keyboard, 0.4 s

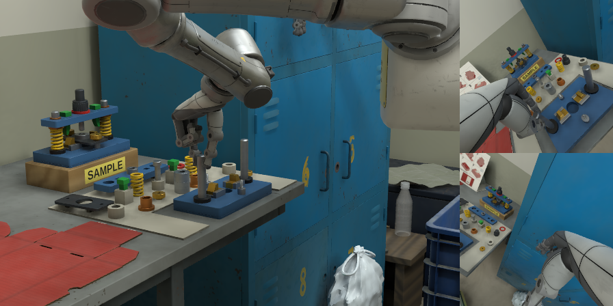R 209 154 1771, 7 99 -14, -84 14 52, 104, tips 9 -10 133, 25 112 135, 7 113 135, -11 113 131. L -58 366 1395, 0 100 0, 73 0 -68, 4, tips 16 -36 134, 17 -63 136, 7 -49 68, -12 -47 60. Camera 466, 0 25 97, 100 1 0

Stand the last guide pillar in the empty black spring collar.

L> z7 thumb -1 8 0 index -1 -9 1 middle 0 0 1 ring 0 0 2
